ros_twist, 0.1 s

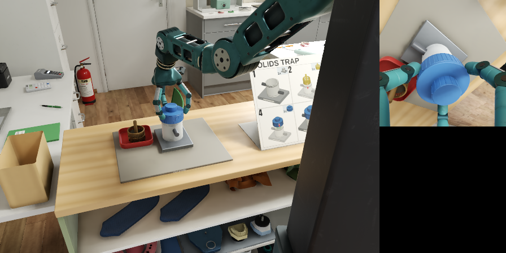R 487 338 983, -19 -10 -98, -85 -47 21, 77, tips 0 -47 152, 41 23 152, -41 24 152. Camera -411 241 1442, 86 3 -50, 3 -100 -2

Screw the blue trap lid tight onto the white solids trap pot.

twist: {linear: {x: 0.002, y: 0.006, z: -0.030}, angular: {x: 0.00, y: 0.00, z: 0.00}}
gripper: {position: 0.062}
thumb: {thumb_x: 0.000, thumb_y: 0.000, thumb_z: 0.000}
index: {index_x: 0.000, index_y: 0.000, index_z: 0.000}
middle: {middle_x: 0.000, middle_y: 0.000, middle_z: 0.000}
